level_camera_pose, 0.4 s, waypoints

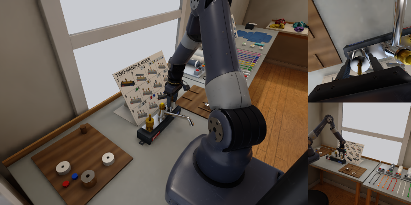R 117 559 738, 0 100 0, -59 0 -81, 55. Base. Camera 655, 2 61 79, 100 -3 0
R529640434500600500441500419055 B500500500

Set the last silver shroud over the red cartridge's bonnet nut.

R529639434500600500441500419062
